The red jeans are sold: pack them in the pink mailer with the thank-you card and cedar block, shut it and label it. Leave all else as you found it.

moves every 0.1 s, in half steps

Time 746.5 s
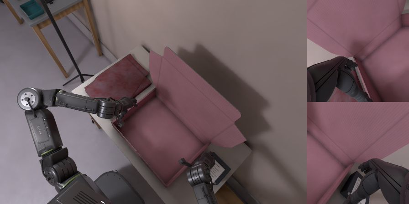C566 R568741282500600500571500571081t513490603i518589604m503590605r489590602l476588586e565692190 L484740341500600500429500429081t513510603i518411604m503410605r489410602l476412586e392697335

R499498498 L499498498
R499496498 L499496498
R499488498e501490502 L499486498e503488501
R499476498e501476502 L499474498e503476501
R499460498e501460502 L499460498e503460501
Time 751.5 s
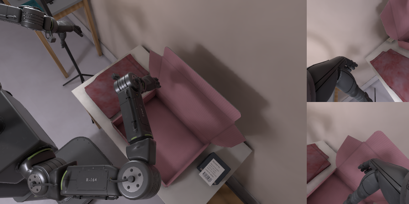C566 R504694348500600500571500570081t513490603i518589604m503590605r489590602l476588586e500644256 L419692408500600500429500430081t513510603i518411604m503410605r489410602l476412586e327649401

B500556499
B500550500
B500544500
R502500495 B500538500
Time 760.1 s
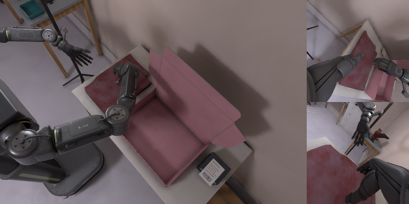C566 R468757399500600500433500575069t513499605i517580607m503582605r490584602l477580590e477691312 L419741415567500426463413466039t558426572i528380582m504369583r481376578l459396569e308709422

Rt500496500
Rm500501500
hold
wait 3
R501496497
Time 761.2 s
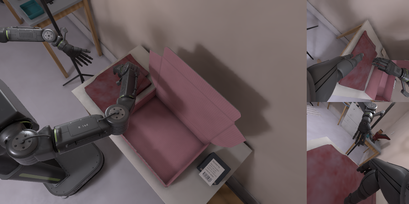C566 R468757399500600500432500574073t513496605i517579607m503583605r490584602l477581589e476691313 L419741415567500426463413466039t558426572i528380582m504369583r481376578l459396569e308709422

hold
R501522497 L505522491500498500500
R503546496 L512544483
R502564495e483534515 L516562479
R500568496 L519568475
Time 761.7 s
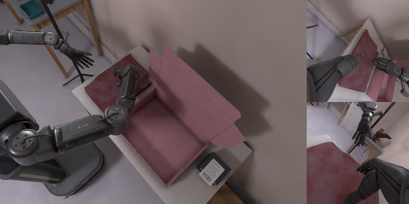C566 R468763399500600500432500574073t513496605i517579607m503583605r490584602l477581589e475695314 L421746413568500426463413466039t558426572i528380582m504369583r481376578l459396569e309712421

R500562496 L520568477
R501554497502498499500 L517564476
R501544497 L512544483
R500536496
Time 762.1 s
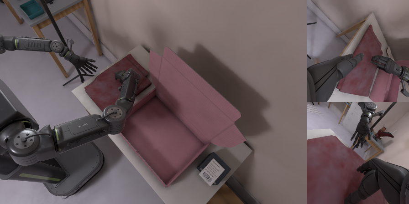C566 R468772398500600500432500573073t513496605i517579607m503583605r490584602l477581589e472701316 L424756410568500426463413466039t558426572i528380582m504369583r481376578l459396569e313718418

R498528496
R498522496 L499500498500498500500
R499514498
Ri501503498
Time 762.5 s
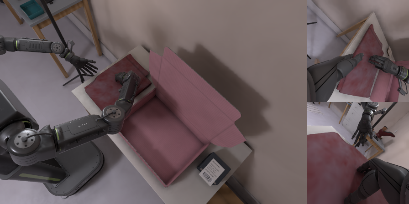C566 R468777398500600501432500573073t513496605i517580607m504583605r490584602l477581589e470703317 L424758410568500427463413466039t558426572i528380582m504369583r481376578l459396569e314719418

hold
Rt500506501i500504499m500498501
Rt500514502i500501500m500496501
Rt500520502i500497501m500494501
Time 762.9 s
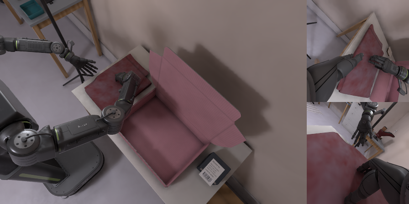C566 R468777398500600501432499573071t513498605i517580607m504583605r490584602l477581589e470704317 L424758410568500427463413466039t558426572i528380582m504369583r481376578l459396569e314719418

hold
Rt501518500i500496500
Rt501515500 L502500499
Rt501512499i500498500
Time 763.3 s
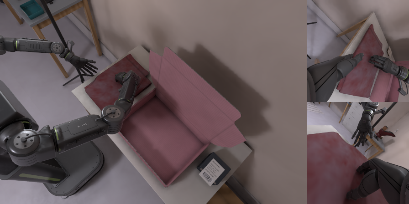C566 R469776398501600500432500573059t513507606i518577607m504579606r490584602l477582589e470703317 L424758410568500427463413466039t558426572i528380582m504369583r481376578l459396569e314719418

Rt500505500i499500500m499500500
Rt500499500i500502500m500501500
Rt500496500m500502500
Rt500494500i500503499
Rt500493499i500503499m500503500
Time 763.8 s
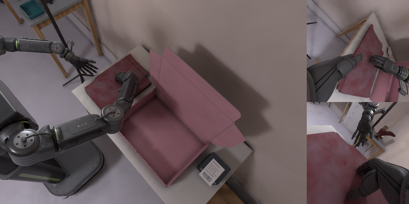C566 R468776399501600500432501573058t513508606i517578607m504579605r490584602l477582589e470703318 L424758410568500427463413466039t558426572i528380582m504369583r481376578l459396569e314719418

Rt500492499i500504499 L504504496
Rt500492499 L508512489
Rt500493499 L514516484
Ri500501499m500502500 L517516480
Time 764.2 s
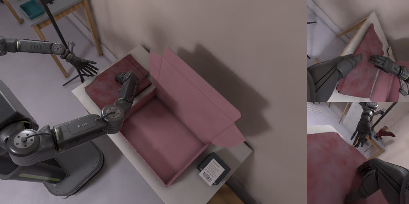C566 R468777399501600500432500573066t513502605i517582606m504580605r490584602l477582589e470703317 L425760409568500427463413466039t558426572i528380582m504369583r481376578l459396569e315720418

L521510479
Rt500497500i500501500 L520506477
L518496478504500503500
L518482478507500505500
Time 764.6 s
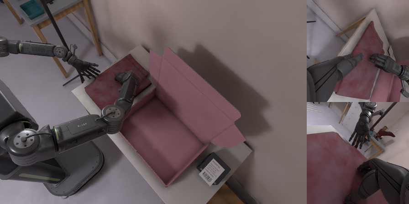C566 R468777399500600501432500573069t512500605i517583605m504580605r490584602l477582589e470703317 L428761406569500427464413466040t558426572i528380582m504367580r481376578l459396569e317721417

L519472480512502510500m500501502
L521466479512502512500m501503504
L522464476512502512500m502504506r500500501
L522464473512502512500m503506508
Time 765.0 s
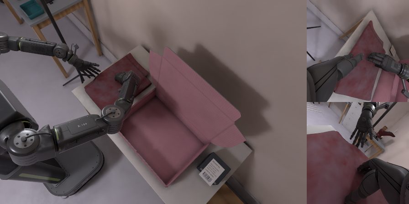C566 R468777399500600501432500573069t512499605i517583606m504580605r490584602l477582589e470703317 L430757403568511428471414459042t558426572i528380581m503364576r480375577l459396569e320717421

L524466472512502512500m503507510r501501503
L526468472515502513500m503508511
L525470470514502511500m504509512r501502503
L527474469514502511500m504510512r501501501
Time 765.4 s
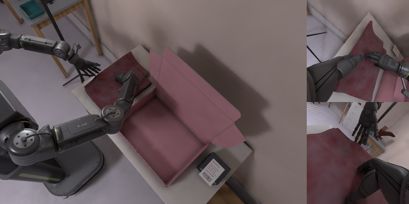C566 R468777399500600501432500573070t512499605i517583606m504579605r490584602l477582589e470703317 L433752400567524430478416451041t558426572i528380581m503365578r480376579l459396569e324715423

L528476466512502510500m504510512
L531478467512502510500m503510512e547496506
L531480464512504510500m503509511r500498497
L533484463512504510500m503509511
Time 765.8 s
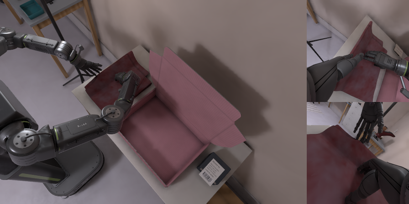C566 R468777399500600501432500573070t512499605i517583606m504579605r490584602l477582589e470703317 L437749396565536433486419443040t558426572i528379581m505367581r481378581l459396569e331714424

L532486462512504510500m503509511r500497495
L533488463509504509500
L533490463509504509500r500497495
L533492463509504509500m502510511r499497495
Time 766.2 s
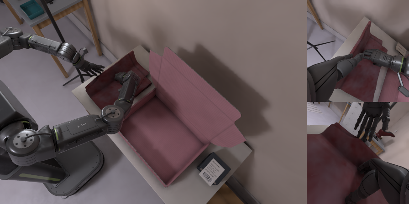C566 R468777398500600501432500573070t512499605i517583606m504579605r490584602l477582589e470703317 L441747392562545436491423437040t558426572i528379581m505368581r481377580l459396569e340713424

L529496468508504507500r499496494
hold
Lr500499498
Lm500506507r500501501
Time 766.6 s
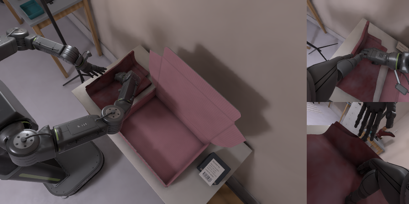C566 R468777398500600501432500573070t512499605i517583606m503580605r490584602l477582589e470703317 L444745388559553439495427432039t558426572i528379581m507371585r481375577l459396569e347713423

Lm500505506
Lm499505505
R498498496 Lm499504504
R497462499m500503501 Lm499503504r500498497
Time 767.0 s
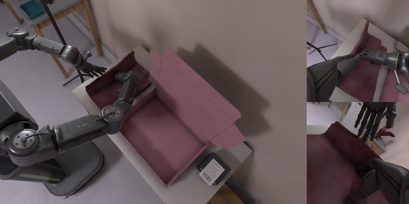C566 R468777398500600501432500573070t512499605i517583606m503580605r490584602l477582589e470703317 L444745388559553439495427432039t558426572i528379581m506371585r481377580l459396569e347713423

R493420504t501497499m500504500l500502499e526448489 Lm499503504r500498496
R484394517t500497499r500501500e525434497 Lm499503503r500497496
R470400530e512438512 Lm499502503r500497496
R459424543t500498500 Lm498501501r500498496
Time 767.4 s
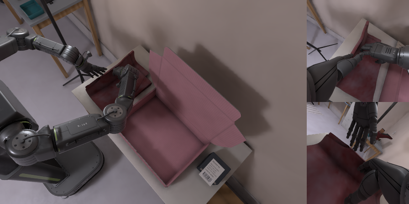C566 R467765400501600501432500573074t512496604i517583606m503583605r490584602l477582589e474694316 L445745388559553439495427432039t558426572i528379581m506370585r481376579l459396569e347713423

R450446552 Lr500500499
R448474553 L502506495495502498500m498501501r500501501
R448500553
R454528547 Lm498501501
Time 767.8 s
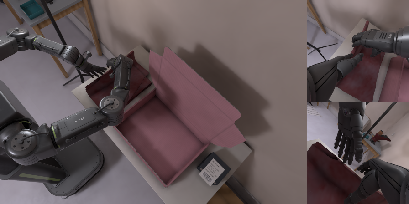C566 R458756410500600500432500573076t512495605i517583606m503584605r490584602l477583589e470692324 L445745388559552439494427432040t558426572i528379580m506369584r481376579l459396569e347713423

R461546539
R476562523 Lm497500500r500499498
R489566510t500502500i500499500m500497501r500497500l500499500 Lr500499497
R499552498t500504501m500498501 Lm497500500
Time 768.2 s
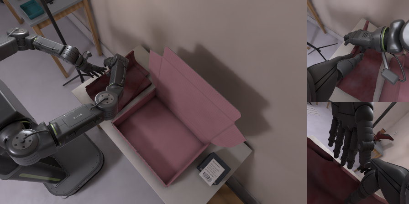C566 R453764415500600500432500573076t512495605i517583606m503584605r490584602l477583589e463698330 L445745388559552439494427432040t558426572i528379580m505369583r481376579l459396569e347713423

R504528494t501515502i500494501m500495500r500495500l500497501 Lr500498497
R504508494t500503500i500498500
R505500493i500498499m500495500r500495500l499499501 Lm498500501r500499497
Rt500496498m500496500e503494501 Lr500499497
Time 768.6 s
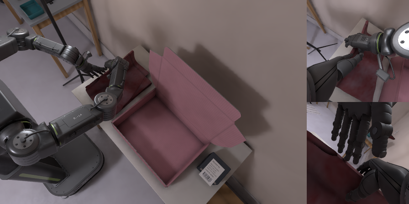C566 R453769415500600500432500573063t513503606i517579606m503579605r490579602l478577591e463700330 L445745388559552439494427432040t558426572i528379580m505368582r481376578l459396569e347713423

R505498493t500500499i500498499m500495500r500495500l499498501 Lr500499497
R505498493t500502500i500496500m500496500r500496500 L501504497r500499496
R505498493t500504500i500495500m500495500r500495500l500495501 L501502497495502498500r500499496
Rt500504500i500494500r500496500 L498502501r500498495
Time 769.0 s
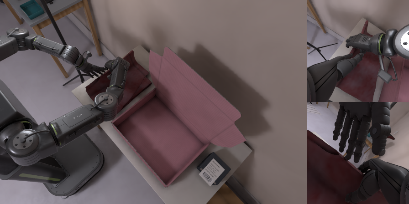C566 R454769414500600500432500573059t513502605i517575605m504572605r490573602l477574592e463699330 L445745388559552438494427432041t558426572i528378580m504367581r480375578l459396569e347713423

R504498494t500506500i500495500m500495500r500495500l500496500 L495500503r500498494
R504498494t500504500i500495500m500496500r500496500l500497499 L492496506494502496500m499502503r500499497
R504498494t500506500i500495500m500495500r500495500l500497500 L487494511r500501502
R502498495t500504500i500495500m500496500r500496500l500497500 L485492514494500496500r500502504
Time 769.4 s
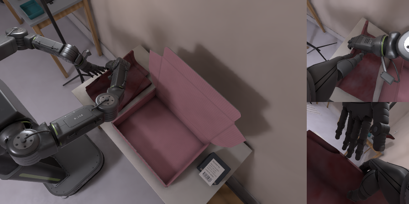C566 R455769413500600500432500573047t513508605i517569605m504567605r490567602l477569592e464699329 L444745389559550437493425434040t558426572i528378580m504369583r480374575l459396569e345713424

R502498495t500506500i500495500m500495500r500495500l500495500 L481488516m500501500
Ri500495500m500496500r500496500l500501500 L479486517496500497500m501499499
R502498495t500504500i500495500m500495500r500495500l500502500 L479486517496500497500e474484511
R501498493t500504500i500495500m500496500r500496500l500502500 L478484520496502496500m501498497
